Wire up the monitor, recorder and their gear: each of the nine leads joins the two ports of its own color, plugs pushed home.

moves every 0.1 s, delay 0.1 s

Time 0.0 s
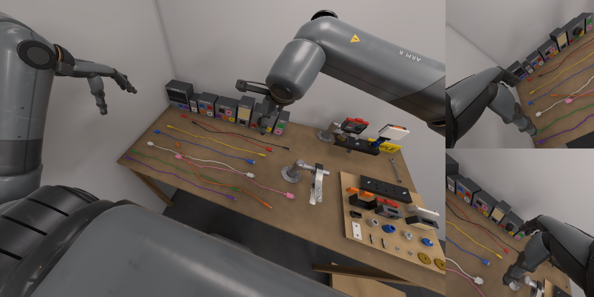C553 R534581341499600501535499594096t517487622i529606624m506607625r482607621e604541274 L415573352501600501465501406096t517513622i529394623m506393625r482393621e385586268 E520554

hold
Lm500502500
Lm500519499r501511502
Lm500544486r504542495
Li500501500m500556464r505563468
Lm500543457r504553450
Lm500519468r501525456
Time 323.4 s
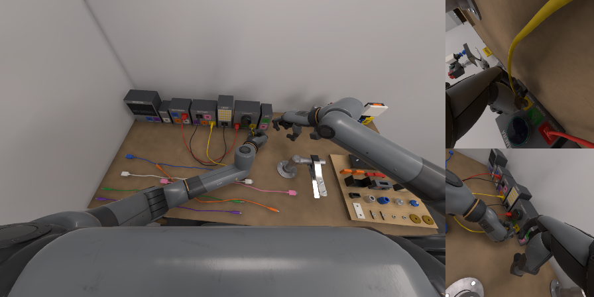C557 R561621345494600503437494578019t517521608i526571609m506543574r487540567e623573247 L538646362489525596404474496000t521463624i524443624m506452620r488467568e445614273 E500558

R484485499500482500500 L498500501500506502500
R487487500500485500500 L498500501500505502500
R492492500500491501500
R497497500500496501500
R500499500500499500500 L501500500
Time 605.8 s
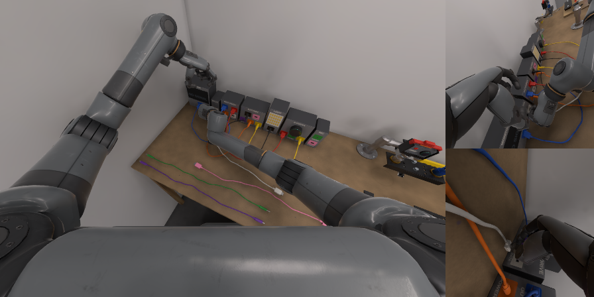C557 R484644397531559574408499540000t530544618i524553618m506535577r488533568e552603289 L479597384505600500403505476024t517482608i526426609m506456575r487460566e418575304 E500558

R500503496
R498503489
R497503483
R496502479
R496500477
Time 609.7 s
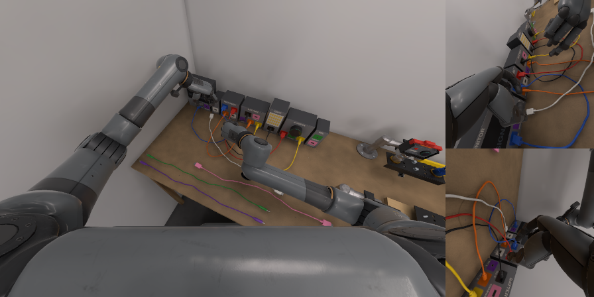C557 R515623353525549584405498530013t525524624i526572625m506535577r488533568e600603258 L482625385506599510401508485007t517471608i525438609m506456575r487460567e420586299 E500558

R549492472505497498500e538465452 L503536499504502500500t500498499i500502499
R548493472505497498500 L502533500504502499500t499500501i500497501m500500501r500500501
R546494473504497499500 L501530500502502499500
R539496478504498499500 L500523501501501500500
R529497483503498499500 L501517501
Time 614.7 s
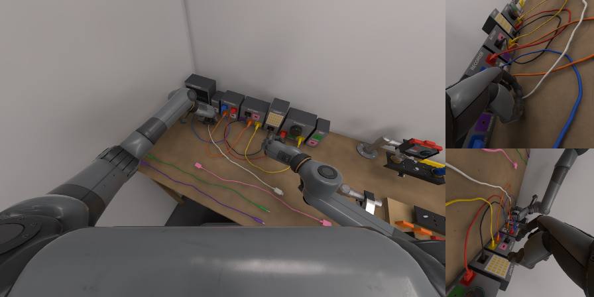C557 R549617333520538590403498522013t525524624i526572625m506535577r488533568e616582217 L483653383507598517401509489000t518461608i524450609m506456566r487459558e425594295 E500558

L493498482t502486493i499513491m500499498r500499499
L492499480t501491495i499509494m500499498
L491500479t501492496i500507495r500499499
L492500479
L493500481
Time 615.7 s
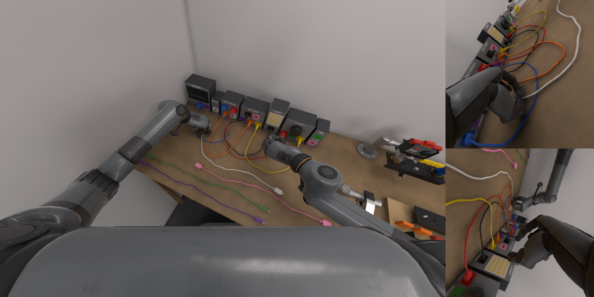C557 R550617333520538590403498522013t525524624i526572625m506535577r488533568e617582217 L477652368508598517401510489000t518461608i524450609m506455563r486457556e411601280 E500558

hold
hold
hold
Lt501495497i500505496m500500502r500500501
Lt500504499i501494499m500501505r500501505
Lt500513501i502484500m500503508r500500507
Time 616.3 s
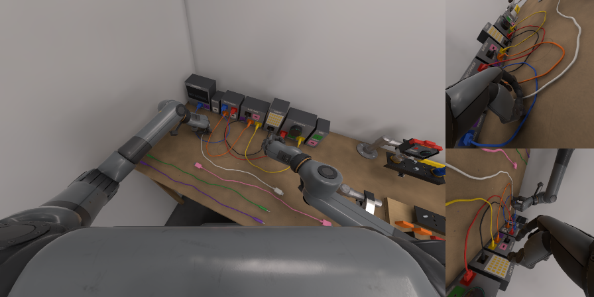C557 R550617333520538590403498522013t525524624i526572625m506535577r488533568e616582217 L477652367508598516401509489000t518461608i524449609m506455563r486457556e411601280 E500558

Lt500515500i502482500m500500507r500502508
Lt499513501m500500506r500502506
Lt500506499m500499505
Lt500502500
hold
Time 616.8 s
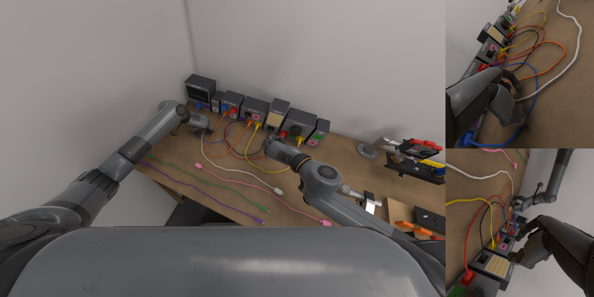C557 R550617333520538590403498522013t525524624i526572625m506535577r488533568e616582217 L477652367508598516401509489016t517477608i526431609m506456573r487460566e411601280 E500558

hold
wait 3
L500496500
L500491500
L500491500
hold
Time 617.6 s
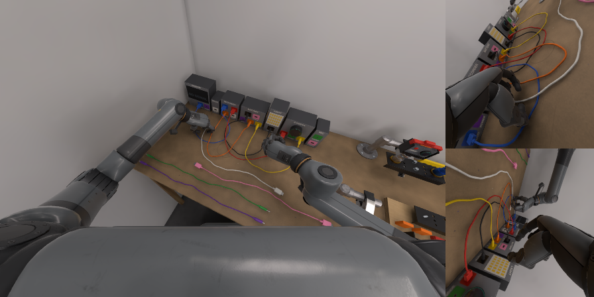C557 R550617333520538590403498522013t525524624i526572625m506535577r488533568e616582217 L477650367508598516401510489017t517477608i526431609m506456575r487460566e411601280 E500558

L500499500
hold
hold
L501497503499502501500
L503494508497506501500
L507489517494512502500
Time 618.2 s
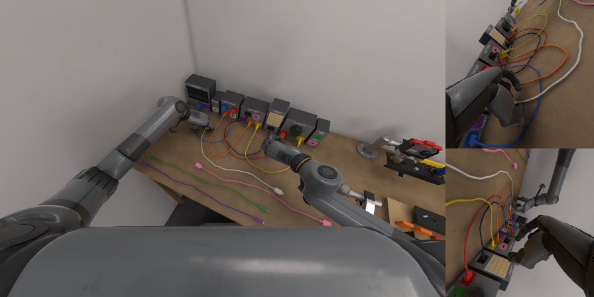C557 R550617333520538590403498522013t525524624i526572625m506535577r488533568e617582217 L477649368507599515401509491017t517477608i526431609m506456575r487460566e411600282 E500558

L511484527491517502500
L512486529491518502500
L510499521493514502500
L506511513495509501500
L502511507497505501500
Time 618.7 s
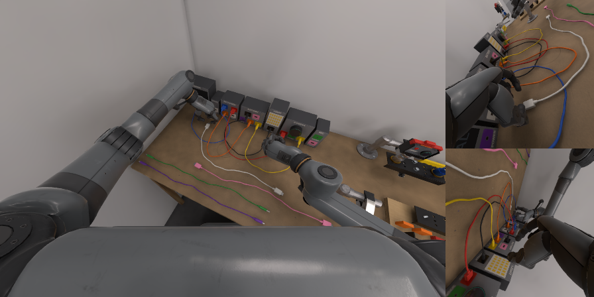C558 R549617333520538590403498523013t525524624i526572625m506535577r488533568e616582216 L482646379505600499402506518017t517477608i526431609m506456575r487460566e430584303 E500558

L499507502
L498504500
hold
L499501500
hold
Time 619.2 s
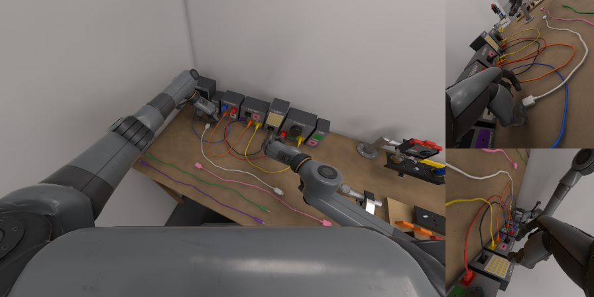C557 R550617333520538590403498522013t525524624i526572625m506535577r488533568e617582217 L483648380505600497402505521017t517477608i526431609m506456575r487460566e439579308 E500558

hold
hold
L499504500500496500500
L498509501500493499500
L498512501501494499500
L499512500501496500500
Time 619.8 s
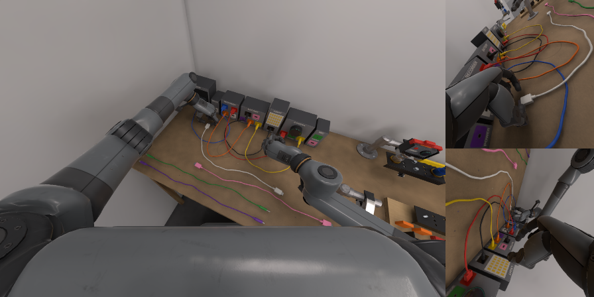C557 R550617333520538590403498522013t525524624i526572625m506535577r488533568e617582217 L482651381505600498401506515017t517477608i526431609m506456575r487460566e438581307 E500558

L500509500
L501505500
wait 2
L500502500
hold
Lt500497500i500503500
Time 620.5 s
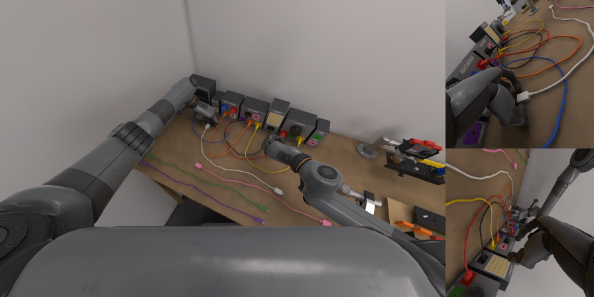C557 R550617333520538590403498522013t525524624i526572625m506535577r488533568e616582217 L482654381505600499401505512017t518477607i526431609m506456575r487460566e438582306 E500558

L500501500t500495500i500505500
hold
Li500505500
Li500505500
Li500505500
Lt500498500i500505500
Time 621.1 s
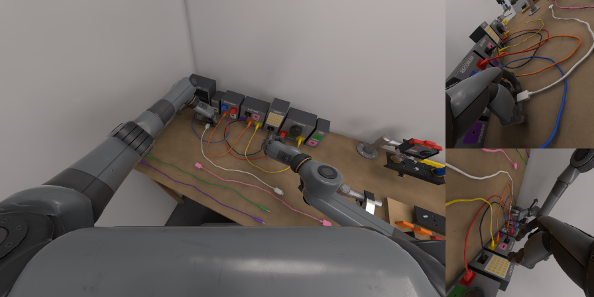C557 R550617333520538590403498522013t525524624i526572625m506535577r488533568e616582217 L482654381505600499401505512009t518472607i525437609m506456575r487460566e438582306 E500558

Lt500501501i500501500
Lt500498500i500503499m500500499r500500499
Lt500497499i500503498m500500497r500500497
Lt500496499i500504498
Lt500496499i500504498m500500497r500500497
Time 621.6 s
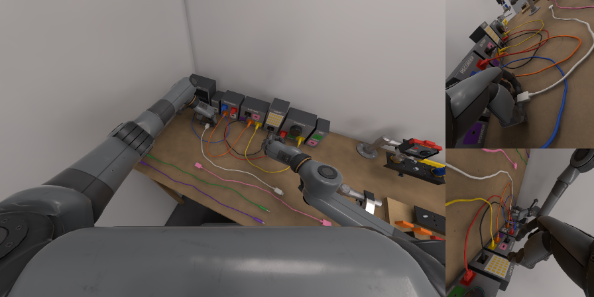C557 R550617333520538590403498522013t525524624i526572625m506535577r488533568e616582217 L482654381505600499401505512007t518471607i525440609m506456574r487460565e438582306 E500558

Lm500500497r500500497
Lm500500497r500500497
Lm500500497r500500497
R499500501 L500500500t501495499i500506498m500500497r500499498
R492500503500499500500 L500497500t501492497i499509496m500500497
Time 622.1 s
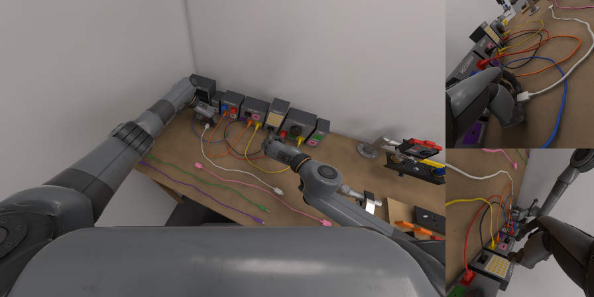C557 R549617333520538590403498522013t525524624i526572625m506535577r488533568e617582217 L482654381505600499401505512006t517471607i525440609m506456569r487460560e438582306 E500558

R483501507500498500500 L500493500t501488496i499512494m500500497r500499499
R468501512500497500500 L500486500m500500497r500499498
R455501517500496500500 L500480499500499500500i499512493m500499498
R447502521500495500500 L501474499499497500500t503488495m500499498r500499498
R444502522499494500500 L502471498499494500500r500499499
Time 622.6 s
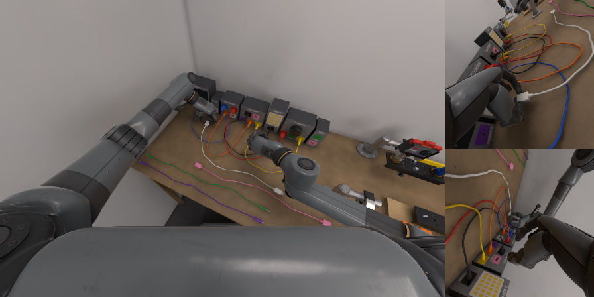C557 R533618339516537591402498518013t525524624i526572625m506535577r488533568e617587232 L482647381505600499401505511006t516470608i525441609m506455564r487458558e434583305 E500558

R443502523499493500500 L506471496500489500500
R444504523500493500500 L509473494500485500500
R445508526500494500500 L511480493499484500500
R450512529500494500500 L512488493499485500500
R460515530499494501500 L511494494500488500500
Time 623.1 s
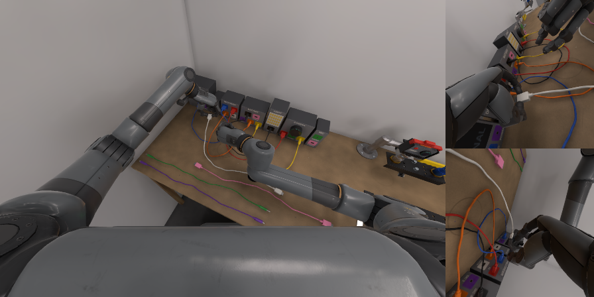C557 R502621353506537593400499507013t525524624i526572625m506535577r488533568e602600262 L487633378506600499401505487006t517470608i525441609m506455563r486457557e424588299 E500558

R473515526499495501500 L509498495500492500500
R486511516 L507500497500496500500
R495505507 L504500498500498500500
R499501502
hold
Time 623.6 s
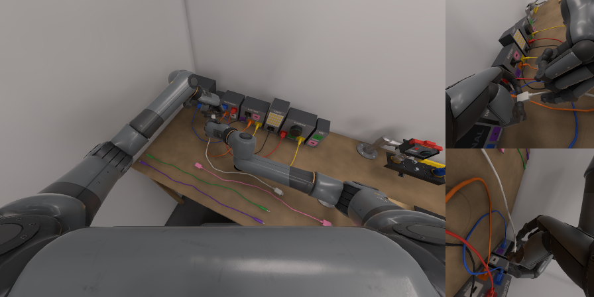C557 R491626363500538593400498501013t525524624i526572625m506535577r488533568e590604273 L490632376506600499403505476006t517470608i525441609m506455563r486457557e422591296 E500558

hold
hold
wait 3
R498499505500501499500
R495498510499502497500
R494498516499502497500
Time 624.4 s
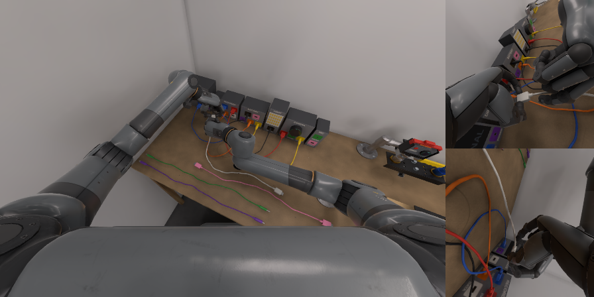C557 R490626364502538592400499502013t525524624i526572625m506535577r488533568e589604274 L490632376506600500403505476006t517470608i525441609m506455563r486457557e421591296 E500558

R494499518499502497500
R497501513499502498500
R499501506
hold
hold
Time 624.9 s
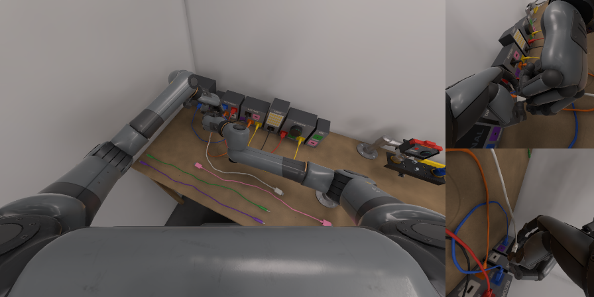C557 R489626371506539592400503505013t525524624i526572625m506535577r488533568e585601280 L490632376506600499403505476006t517470608i525441609m506455563r486457557e422591296 E500558

hold
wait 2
Rt500512500i499490501
Ri498479493
Ri498478493
Rt499506500i498479492
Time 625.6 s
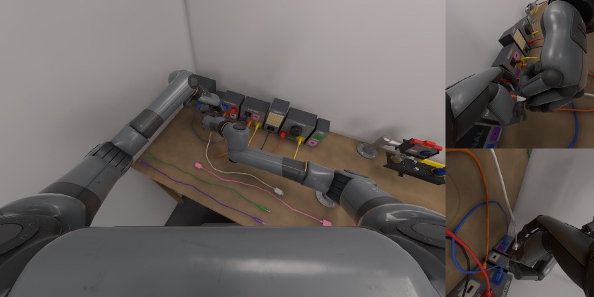C557 R489626371506539592400503505002t525532624i525564625m506535577r488533568e585601280 L490632376506600499403505476006t517470607i525441609m506455563r486457557e422591296 E500558

Rt500512498i499480490
Rt500519496i498480490
Rt501526492i498480490
Rt502532489
Rt502533488
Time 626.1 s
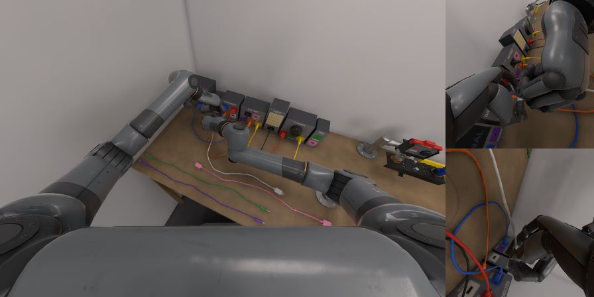C557 R488626371506539592400503505001t523529626i525558622m506535577r488533568e585601280 L490632376506600499403505476006t518470607i525441609m506455563r486457557e422591296 E500558

Rt503535487
hold
hold
hold
R500499500 Lt500491497i499509495
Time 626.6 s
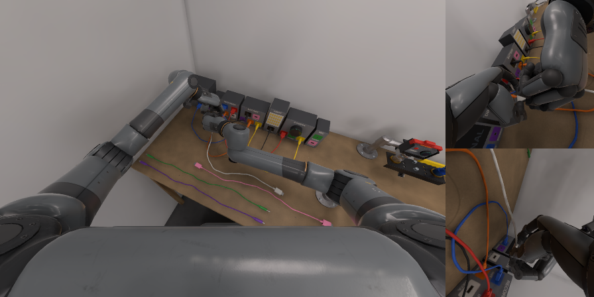C557 R489626371506539592400503505000t524533625i525562624m506535577r488533568e585601280 L490632376506600500403505476006t517470607i525441609m506455563r486457557e422591296 E500558

L500499500t500497499i500503499
R500498500 Lt500501500i500499500
R500498500 L500498500
R500498500 Lt500502500i500498500
L500498500t500503500i500498500
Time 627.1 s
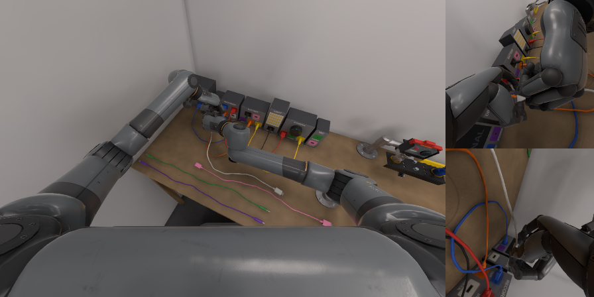C557 R489626371506539592400503505000t524533625i525562624m506535577r488533568e585601280 L490632376506600499403505476007t517471608i525439610m506455563r486457557e422591296 E500558

L500492502t501506500i501493500m500500502r500501501
L497485504t500511501i501488499m500501505r500501505
L484478508t500509500i501488499m500502507r500502506
L469475508500499500500t500504500m500501508r500502506
L459477496500494500500i500497500r500501505
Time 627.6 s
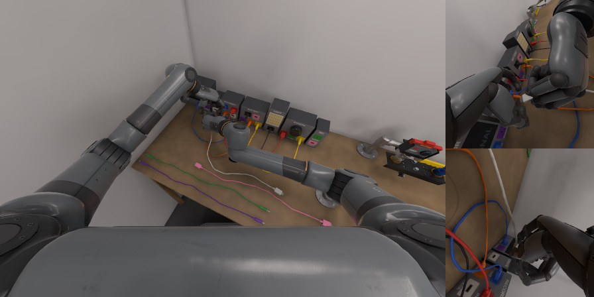C557 R489625371506539592400503505000t523533625i525562624m506535577r488533568e585601281 L487626379506600500403505476023t517482608i526428609m506456568r487459561e420588298 E500558

L456481480500488500500m500500504
R499499499 L461488463500482500500m500500502r500500502
L469494452500478500500r500500501
L473500448499477500500
L475504448499477499500
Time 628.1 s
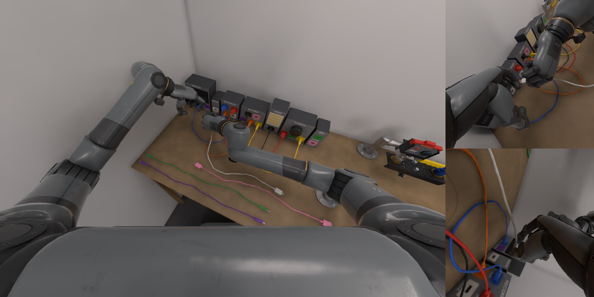C557 R489625371506539592400503505000t523533625i525562624m506535577r488533568e586601281 L466617366506600502413506452024t517482608i527425609m506457574r487460566e401593280 E500558

L475508449500476499500
R500500501500501500500 L475511450499477500500
R497504506500505501500 L479511457499481500500
R493510515501511502500 L484509468500485500500
R488519529502519503500e450521498 L490507482499491500500
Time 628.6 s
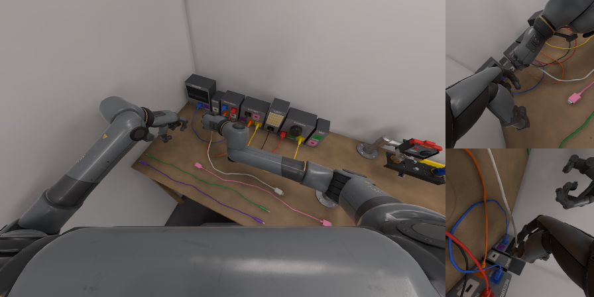C557 R488626372508540591400502508000t523533625i525562624m506535577r488533568e583602281 L452620339506600504440507421024t517482608i527425609m506457574r487460566e389597246 E500558

R485526538501525504500e433518502 L495505493499496500500
R489528539501522503500e439508506 L498503499
R497526533501514502500
R502517521501507501500
R504508509
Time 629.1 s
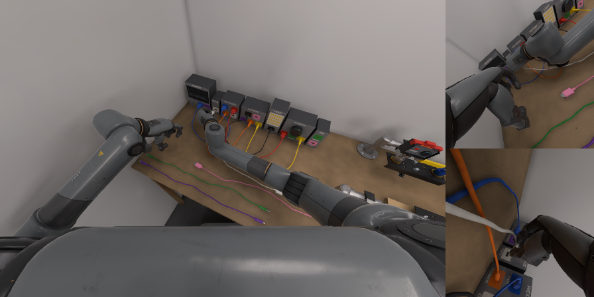C558 R485639389538539584409497542000t523533625i525562624m506535577r488533568e556608282 L449622334506600504447506415024t517482608i527425609m506457574r487460566e389598238 E500558

R503503503 L501500499
hold
hold
hold
hold
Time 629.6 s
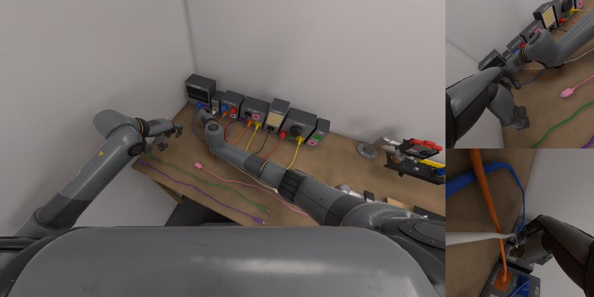C557 R485641392539539583410496544000t523533625i525562624m506535577r488533568e554608284 L449622334506600504447506416024t517482608i527425609m506457574r487460566e389598238 E500558

R500500501500502499500
R499500502501505498500
R497500502502507498500
R498501501502507498500
R498501501502506498500
